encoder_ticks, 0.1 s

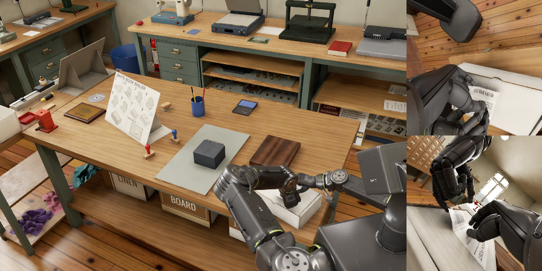R joints 44 26 -53 66 116 -32 -74, 625 -40 90, 29 50 -82, 41 71 58, 7, tips 13 30 104, 18 50 105, 4 50 105, -10 51 102, -23 52 92. L joints 95 14 -123 83 91 -39 -112, 584 1 109, 77 -23 -59, 63 16 76, 25, tips 12 -13 104, 12 -66 105, 5 -36 62, -9 -34 55, -18 -33 50. Torso joints 826. Base. Camera -356 447 1155, 80 -12 -58, -20 -98 -7
2550,2340,1441,2794,3363,1679,1207,7,13,30,104,18,50,105,4,50,105,-10,51,102,-23,52,92,3128,2209,651,2995,3079,1604,774,25,12,-13,104,12,-66,105,5,-36,62,-9,-34,55,-18,-33,50,826,0,0,2048

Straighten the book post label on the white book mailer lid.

2549,2335,1444,2784,3365,1676,1198,21,11,16,106,18,50,105,4,50,105,-10,52,102,-23,52,92,3128,2211,651,2998,3078,1603,776,25,12,-14,105,12,-66,105,5,-37,62,-9,-34,55,-18,-33,50,826,0,0,2048
